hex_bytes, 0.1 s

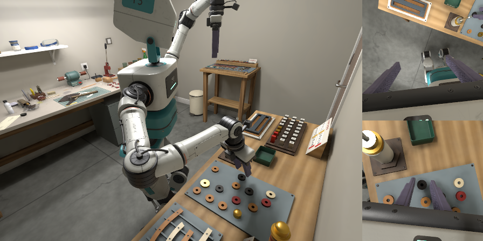R 225 556 557, 32 93 19, 51 0 -86, 42. L 165 164 980, 0 100 0, -22 0 -98, 128. Base. Camera 604, -3 49 87, 100 5 0

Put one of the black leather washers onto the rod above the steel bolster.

7F0800825800800800ACB800800800800800800000800800800
